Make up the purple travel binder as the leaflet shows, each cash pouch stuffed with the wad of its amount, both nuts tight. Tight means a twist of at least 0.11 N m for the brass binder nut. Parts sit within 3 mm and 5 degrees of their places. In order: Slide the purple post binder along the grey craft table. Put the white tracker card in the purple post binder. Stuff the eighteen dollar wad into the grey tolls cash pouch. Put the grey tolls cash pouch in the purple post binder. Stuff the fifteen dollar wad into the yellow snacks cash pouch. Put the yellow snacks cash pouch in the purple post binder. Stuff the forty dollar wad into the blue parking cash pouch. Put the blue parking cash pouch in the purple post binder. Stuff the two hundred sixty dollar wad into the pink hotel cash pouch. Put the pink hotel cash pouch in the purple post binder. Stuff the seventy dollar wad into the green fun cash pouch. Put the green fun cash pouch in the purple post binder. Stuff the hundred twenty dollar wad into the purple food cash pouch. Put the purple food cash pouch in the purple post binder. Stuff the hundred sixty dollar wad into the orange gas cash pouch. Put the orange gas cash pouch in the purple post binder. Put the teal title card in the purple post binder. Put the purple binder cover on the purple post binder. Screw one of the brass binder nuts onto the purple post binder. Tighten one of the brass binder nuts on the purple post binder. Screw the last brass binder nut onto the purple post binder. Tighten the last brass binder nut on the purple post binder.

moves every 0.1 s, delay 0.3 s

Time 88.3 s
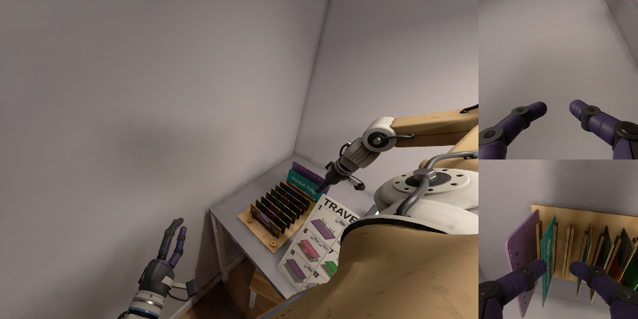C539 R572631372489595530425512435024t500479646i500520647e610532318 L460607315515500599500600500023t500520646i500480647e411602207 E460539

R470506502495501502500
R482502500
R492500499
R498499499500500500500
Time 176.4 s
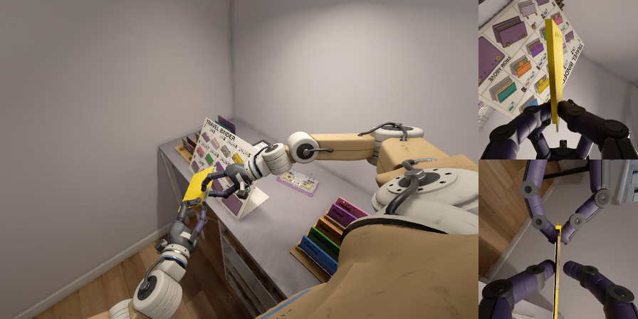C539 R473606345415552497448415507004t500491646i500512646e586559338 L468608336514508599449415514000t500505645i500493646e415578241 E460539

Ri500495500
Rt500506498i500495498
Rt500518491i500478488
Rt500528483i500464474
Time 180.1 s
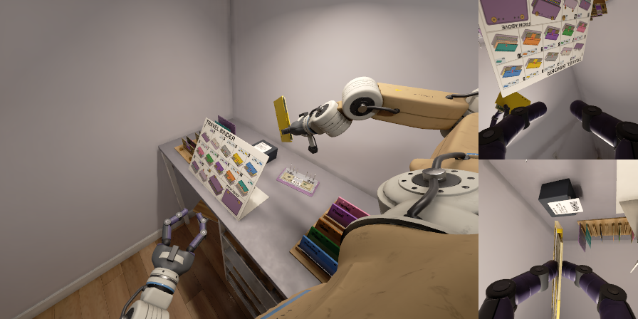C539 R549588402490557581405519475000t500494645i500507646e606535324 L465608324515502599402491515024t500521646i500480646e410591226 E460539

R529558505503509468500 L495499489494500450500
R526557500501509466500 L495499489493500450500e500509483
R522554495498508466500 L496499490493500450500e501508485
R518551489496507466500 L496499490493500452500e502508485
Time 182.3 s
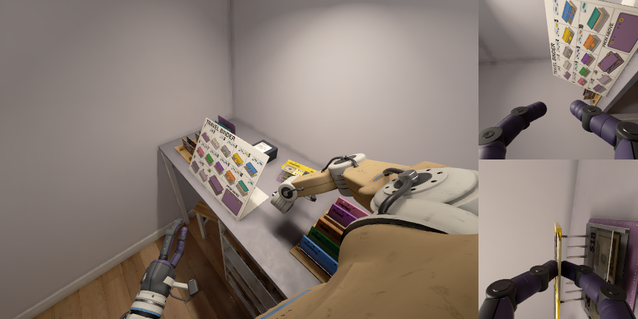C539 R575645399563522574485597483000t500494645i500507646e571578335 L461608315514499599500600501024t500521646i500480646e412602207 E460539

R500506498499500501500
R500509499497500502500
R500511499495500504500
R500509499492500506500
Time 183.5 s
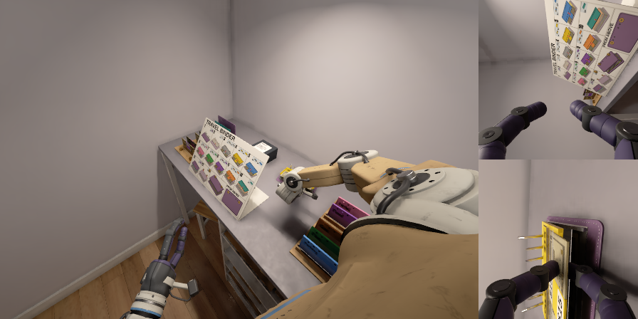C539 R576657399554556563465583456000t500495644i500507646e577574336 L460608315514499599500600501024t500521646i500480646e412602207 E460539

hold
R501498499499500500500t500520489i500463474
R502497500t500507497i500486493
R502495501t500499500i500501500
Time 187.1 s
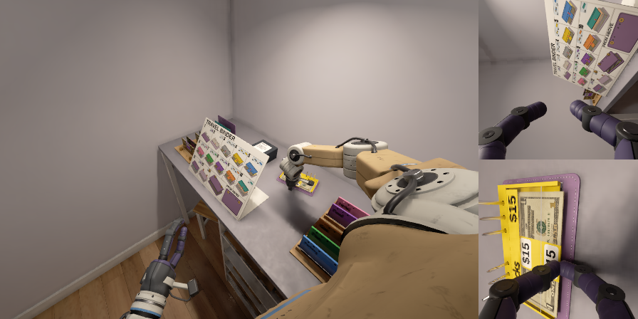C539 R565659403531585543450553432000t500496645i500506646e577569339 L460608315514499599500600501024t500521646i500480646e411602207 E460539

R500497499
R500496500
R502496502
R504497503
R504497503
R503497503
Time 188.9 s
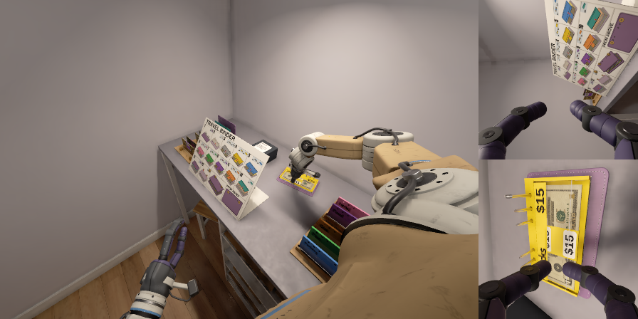C539 R566643407515586548443547433019t500481646i500517646e591555336 L460608315514499599500600501024t500521646i500480646e411602207 E460539

R495477502497507510500
R498489500
R499494499500502502500
hold
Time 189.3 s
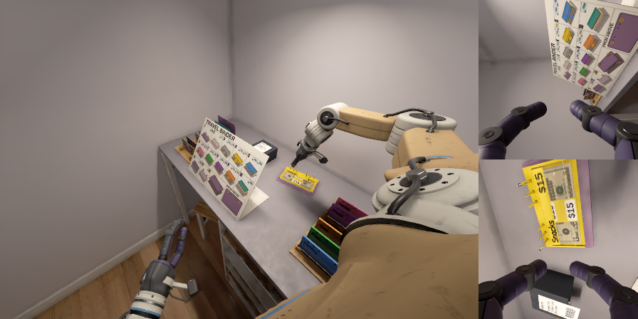C539 R564625408498590543424527441023t500480646i500520647e594548335 L460608315514499599500600501024t500521646i500480646e411602207 E460539

R500498498500500500500
hold
hold
hold
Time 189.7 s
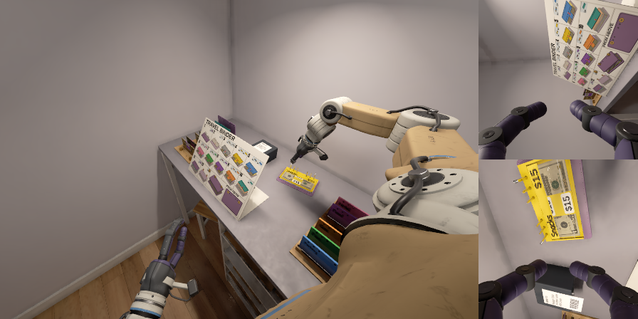C539 R563623409497591542422524442023t500480646i500520647e595548335 L460608315514499599500600501024t500521646i500480646e411602207 E460539

B501500500
B505500500
B508500500
B512500500
B516500500
B519500500
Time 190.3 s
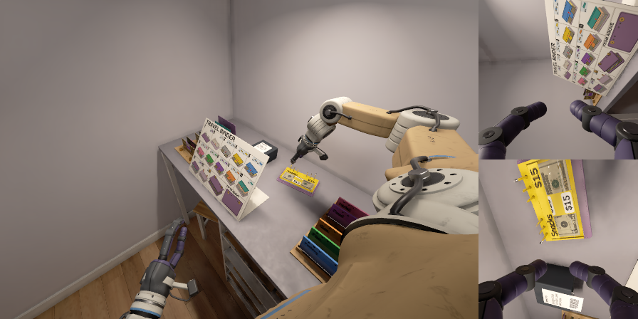C539 R563623409497591542422524442023t500480646i500520647e594548335 L460608316514499599500600501024t500521646i500480646e411602208 E460539

B522500500
B526500500
B528499499
B531499499
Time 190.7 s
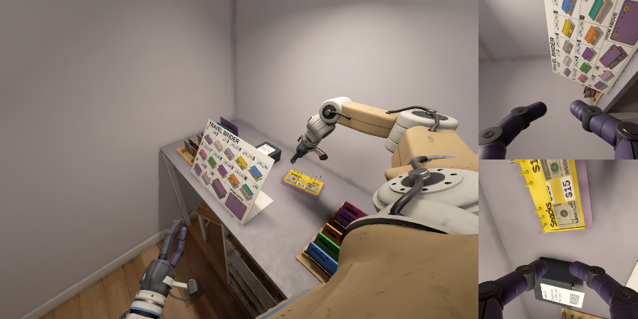C539 R563623409497591542422524442023t500480646i500520647e594548335 L460608316514499599500600501024t500521646i500480646e411602208 E460539

B534500500
B537500500
B540500500
B542500500
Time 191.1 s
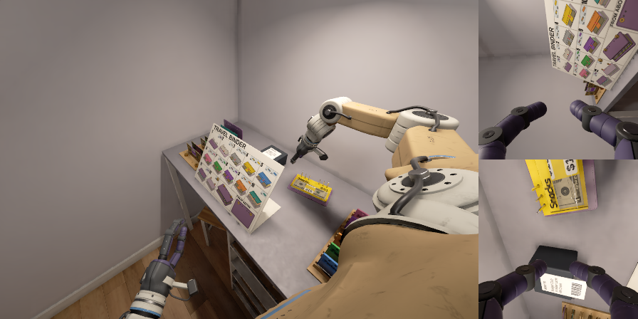C539 R563624409497591542422524442023t500480646i500520647e594548335 L460608316514499599500600501024t500521646i500480646e411602207 E460539

B544500499
B545499499
B547499500
B549500500
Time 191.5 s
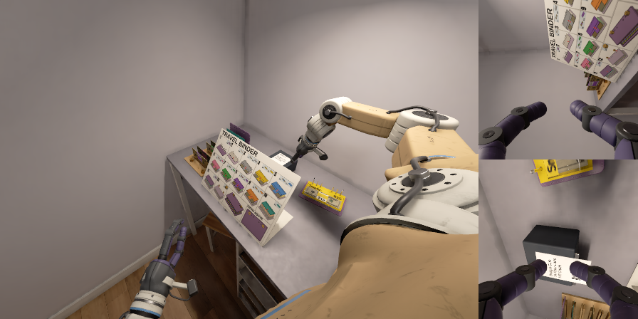C539 R563623409497591542422524442023t500480646i500520647e594548335 L460608316514499599500600501024t500521646i500480646e411602207 E460539

B550500499
B551499499
B551499500
B551500500
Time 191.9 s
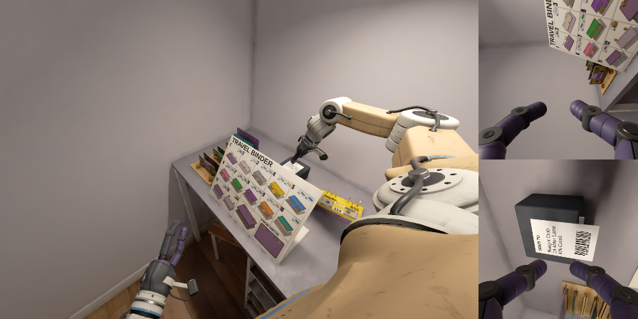C539 R563623409497591542422524442023t500480646i500520647e594548335 L460608315514499599500600501024t500521646i500480646e411602207 E460539

L501498497 B553500499
B552500499
B551499500
B551499500
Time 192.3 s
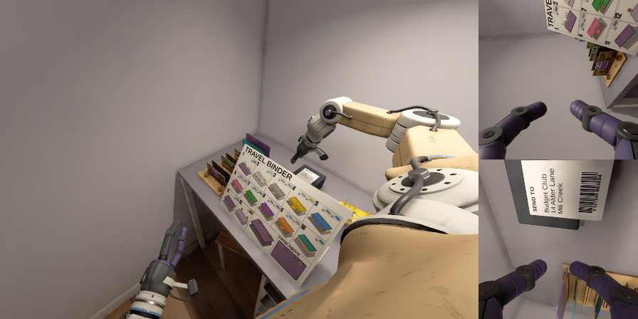C539 R563623409497591542422524442023t500480646i500520647e594548335 L460608315514499599500600501024t500521646i500480646e411602207 E460539

R500499498 B550500500
B549500500
B547499499
B546499499
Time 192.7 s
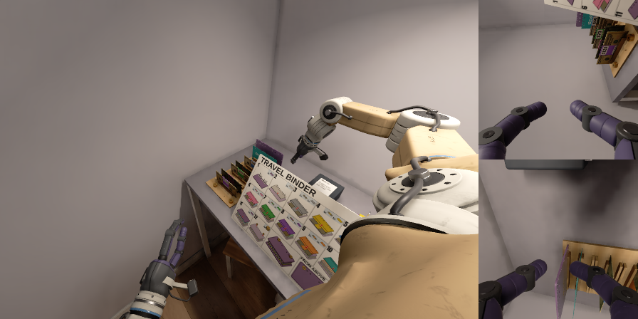C539 R563624408497591542422524442023t500480646i500520647e594548334 L460608315514499599500600501024t500521646i500480646e411602207 E460539

B544500500
B542500500
B539500499
B538500499
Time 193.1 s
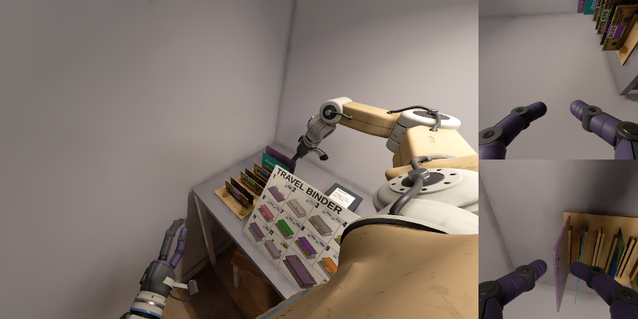C539 R563624408497591542422524442023t500480646i500520647e594548334 L460608315514499599500600501024t500521646i500480646e411602207 E460539

B535500500
B532499500
B529499500
B526500500
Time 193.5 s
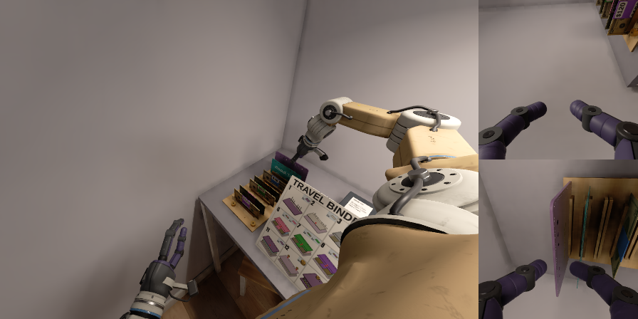C539 R563624408497591542422524442023t500480646i500520647e595548334 L460608315514499599500600501024t500521646i500480646e411602207 E460539

B523500500
B519500500
B517500500
B513500500
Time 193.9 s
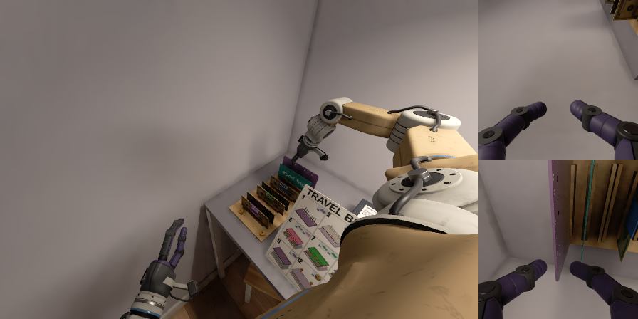C539 R563624408497591542422524442023t500480646i500520647e595548334 L460608315514499599500600501024t500521646i500480646e411602206 E460539

B509500500
B505500500
hold
hold
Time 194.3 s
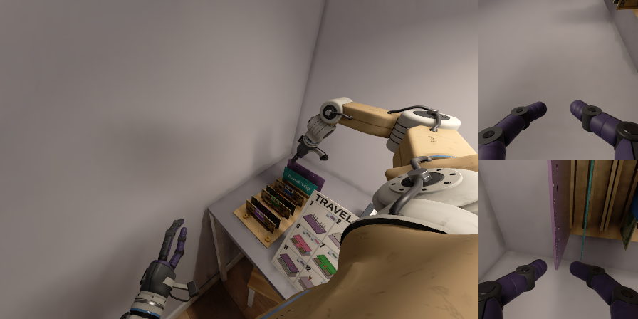C539 R563624408497591542422524442023t500480646i500520647e595548334 L461608315514499599500600501024t500521646i500480646e412602206 E460539

hold
hold
R500498498
R502494496499499500500
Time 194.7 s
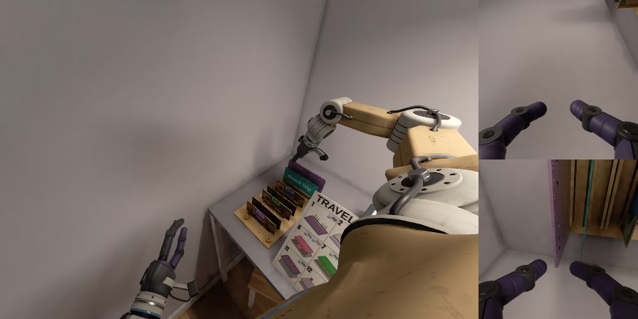C539 R563623408497591542422524442023t500480646i500520647e595548335 L460608315514499599500600501024t500521646i500480646e411602207 E460539

R506489492498497500500
R511480486497494501500
R517473479495491501500
R522467470494489503500
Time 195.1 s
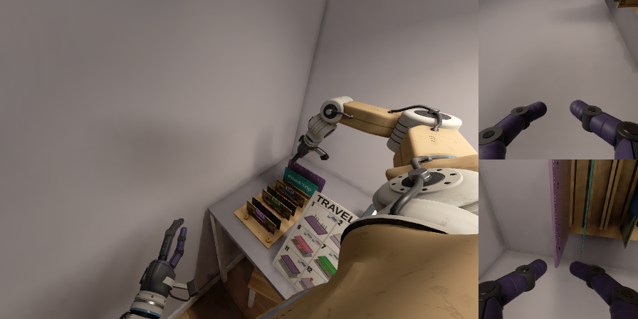C539 R564622407496591541423523440023t500480646i500520647e596547334 L460608315514499599500600501024t500521646i500480646e411602207 E460539

R524466463493489507500
R521478455494494513500
R512497451496500517500e527467457
R495522459497505516500
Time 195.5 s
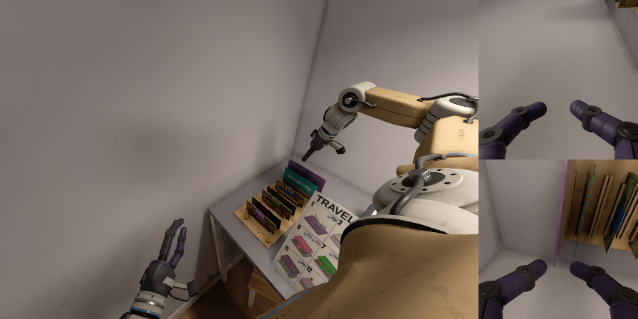C539 R572610396487593533431515429023t500480646i500520647e605535325 L460608315514499599500600501024t500521646i500480646e411602207 E460539

R479540474498508512500
R469548490497507505500
R465545500495505498500
R466538504494503493500
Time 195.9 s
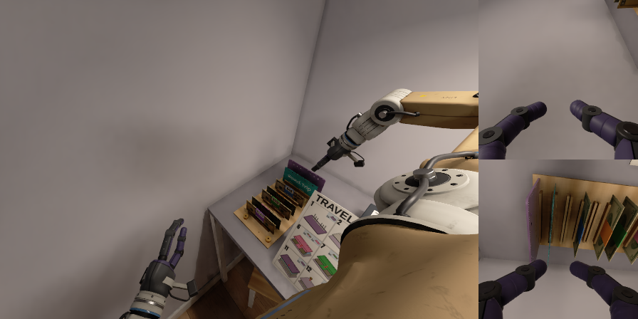C539 R571618382470590530426498432023t500480646i500520647e612528315 L460608316514499599500600501024t500521646i500480646e411602208 E460539

R471528505494501490500
R480517504495499492500
R487509502496499494500
R494503500
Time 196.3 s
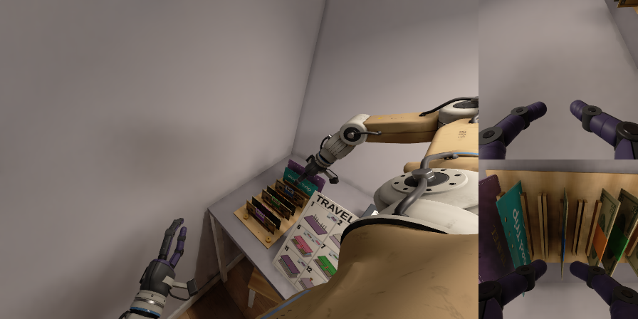C539 R558635382478595524423498436023t500480646i500520647e603541327 L460608315514500599500600501024t500521646i500480646e411602207 E460539

hold
hold
hold
hold
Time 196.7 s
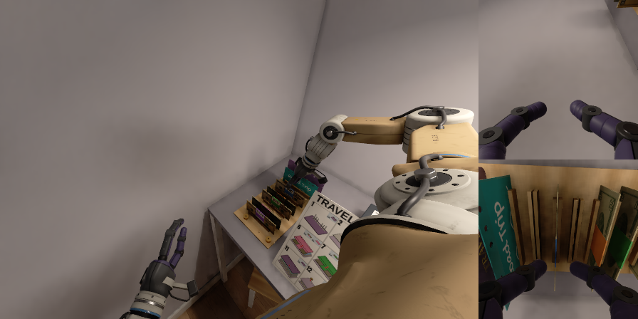C539 R554638384483596520424500435023t500480646i500520647e598545332 L460608315514499599500600501024t500521646i500480646e411602207 E460539

hold
R500498499
hold
R500498499
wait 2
R499501500t500504500i500495500
R499504501501500499500
R499508501t500504500i500495500
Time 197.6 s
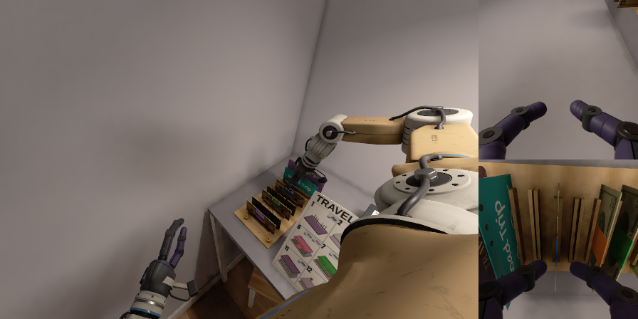C539 R554638384483596520424500435023t500480646i500520647e598546332 L460608315514499599500600501024t500521646i500480646e411602207 E460539

R499511501t500504500i500495500
R499513501t500504500i500495500
R500512500t500504500i500495500
R500510498t500504500i500495500
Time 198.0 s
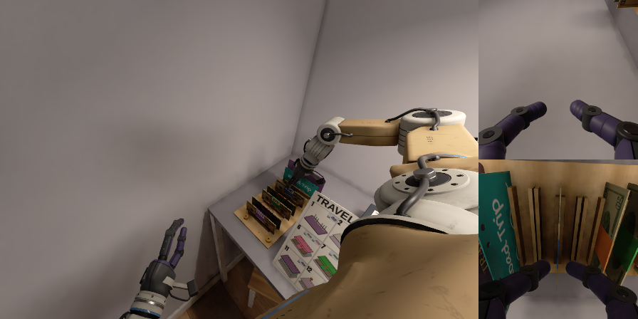C539 R554641385483596521424501435013t500485646i500515647e597548333 L460608315514499599500600501024t500521646i500480646e411602207 E460539

R500507498t500504500i500495500
Rt500504500i500495500
Rt500504500i500495500
Rt500502500i500499499
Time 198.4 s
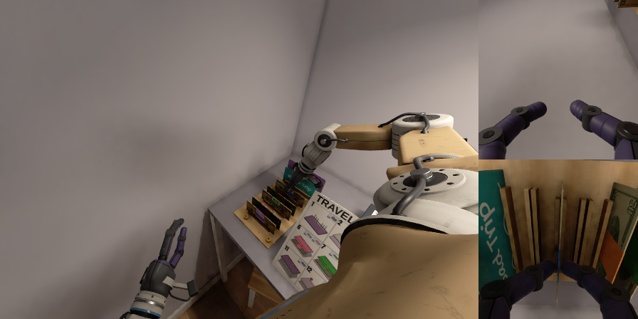C539 R554646385483596521424501435002t500490646i500509647e595550334 L460608315514499599500600501024t500521646i500480646e411602207 E460539

Rt500511494i500482490
Rt500522486i500466477
R500492498t500530479i500457465
R500483498i500458466
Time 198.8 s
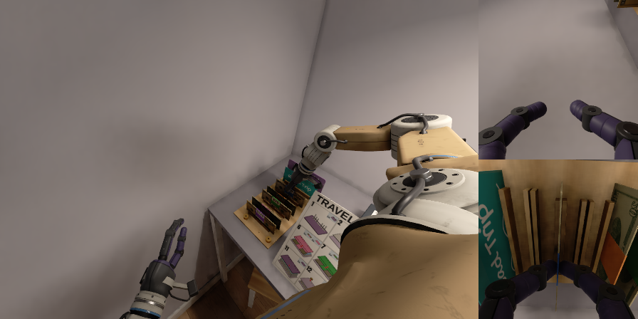C539 R554647385483596521424501435000t500492646i500506646e595550334 L460608315514499599500600501024t500521646i500480646e411602207 E460539

R500470499500500499500t500528481
R498461499500500500500
R494457498500502504500
R488456497499505509500
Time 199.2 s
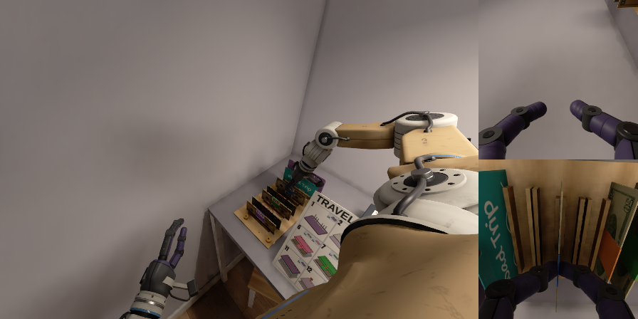C539 R554640385484596521424501435000t500494644i500505646e597547333 L460608315514499599500600501024t500521646i500480646e411602207 E460539

R479459494498509518500
R471460491497514526500
R469458487496516531500
R471455485496516532500e523482472
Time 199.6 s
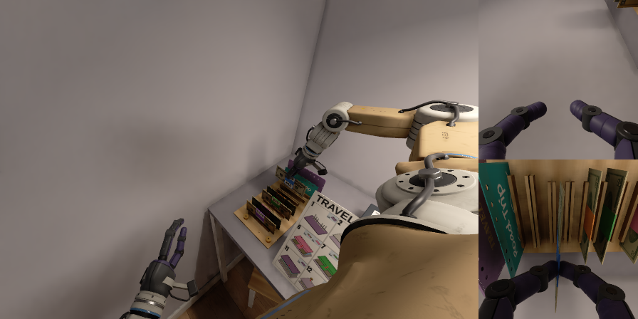C539 R549623385473594522420490441000t500494644i500505646e601541329 L460608315514499599500600501024t500521646i500480646e411602207 E460539

R475449483495517532500
R479445481494517531500
R485441480493516531500
R490439480492515530500
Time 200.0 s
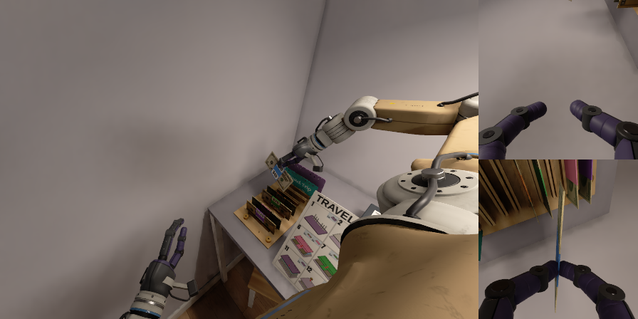C539 R536604380441576528421452463000t500494644i500505646e610533318 L460607315514499599500600501024t500521646i500480646e411602207 E460539

R494442483491512527500
R497450487492509523500
R499465492494505516500
R500477495496503511500e504505489
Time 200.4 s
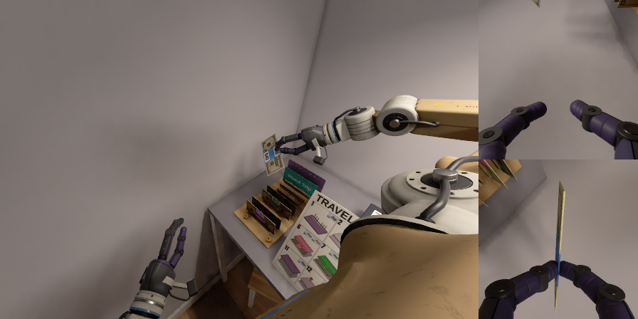C539 R531580373422552535441421486000t500494644i500505646e618528303 L460607316514499599500600501024t500521646i500480646e411602208 E460539

R500487497e502505495
hold
hold
hold
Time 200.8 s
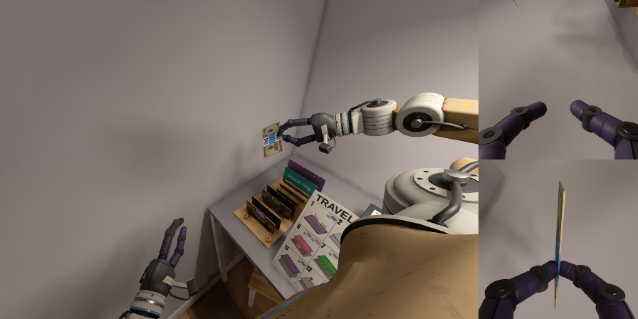C539 R531569371417541537454412494000t500494644i500505646e620529297 L460607316514499599500600501024t500521646i500480646e411602208 E460539

B498500500
B493502500
B485504500
B476505500
B467506500
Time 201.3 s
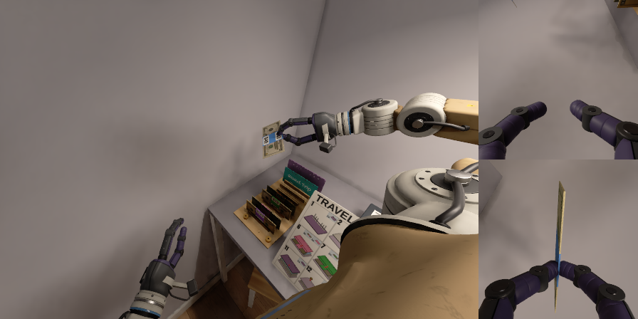C539 R531569371417541537454411494000t500494644i500505646e620529296 L460608316514499599500600501024t500521646i500480646e412602206 E460539

B459508500
B453510500
B446512500
R499498498500500500500 B442513500
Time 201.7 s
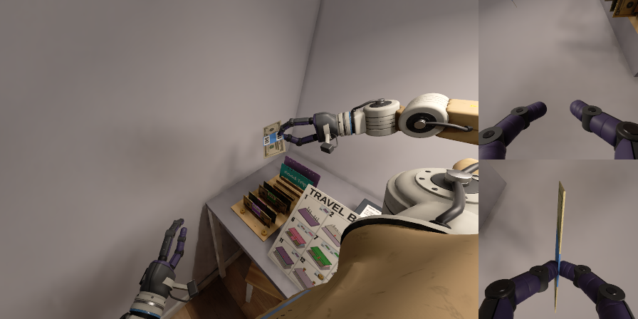C539 R531569370417541537454411494000t500494644i500505646e622529293 L461607315514499599500600501024t500521646i500480646e413602205 E460539

B436514500
B433514500
B430515500
B428515500
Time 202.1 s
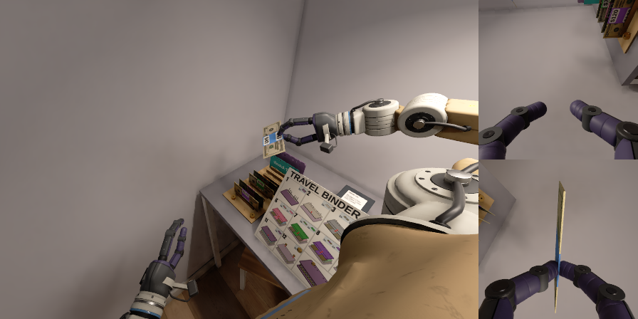C539 R531569370416541537454411494000t500494644i500505646e622529293 L460608315514499599500600501024t500521646i500480646e413602204 E460539

B427515500
B428515500
B429515500
B434514500
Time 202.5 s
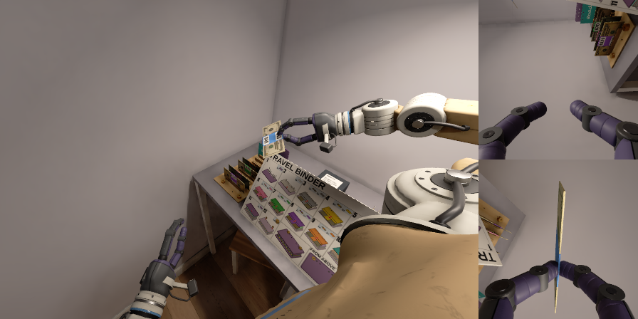C539 R531569371416541537454411494000t500494644i500505646e622529293 L460607315514499599500600501024t500521646i500480646e413602204 E460539

B437514500
B443512500
B447511500
B453510500
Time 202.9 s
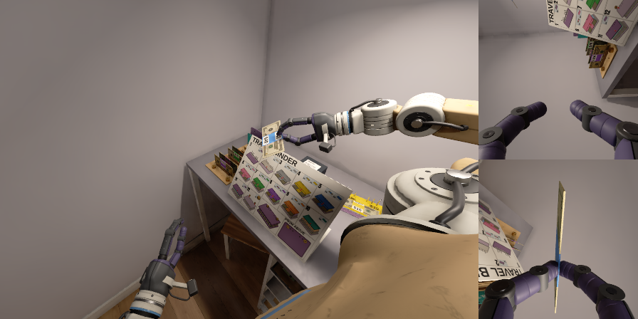C539 R530569371416541537454411494000t500494644i500505646e621529295 L460607316514499599500600501024t500521646i500480646e412602206 E460539

B462508500
B470507500
B477505500
B486503500
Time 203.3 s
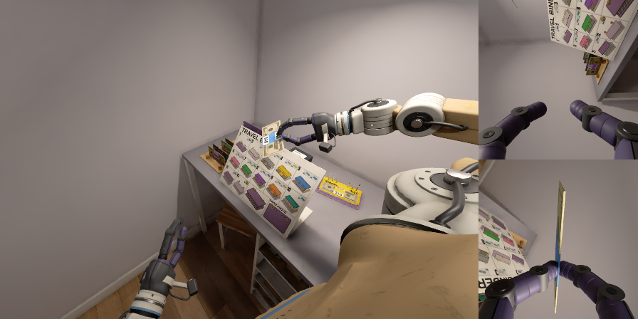C539 R530569371416541537454411494000t500494644i500505646e620529297 L460607316514499599500600501024t500521646i500480646e411602207 E460539

hold
hold
R497499501 L498500502
R494500500499497498500 L500499505
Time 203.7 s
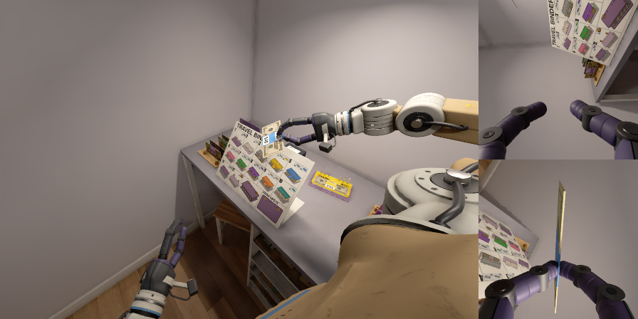C539 R531569371416541537454411494000t500494644i500505646e619529298 L460607316514499599500600501024t500521646i500480646e411602209 E460539

R489502500497492497500 L503498511
R476508505494485496500 L506499523
R463514509493480496500 L507500532
R450521510493479499500 L505500529499500500500
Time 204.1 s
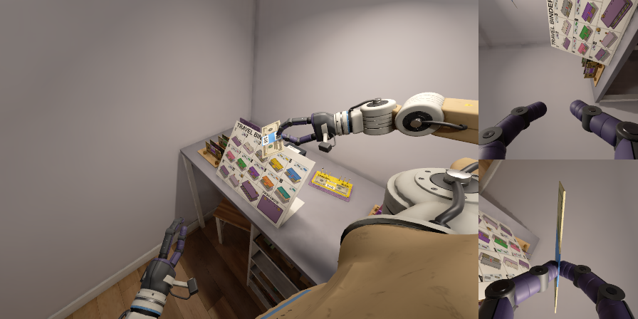C539 R529570371416543534453412494000t500494644i500505646e619529301 L460608318514499599500600501024t500521646i500480646e412602210 E460539

R442527508494480504500 L503499519
R440531502497484510500 L501498507
R441534497499489516500
R444538490499497521500
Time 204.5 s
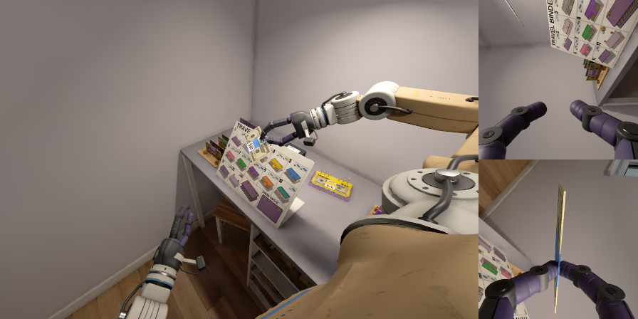C539 R512578374412547505453412489000t500494644i500505646e605537325 L463608329514500599500600500024t500521646i500480646e417600217 E460539

R449541483499505523500
R463540473499516523500
R477535465497524522500
R493525461495529517500
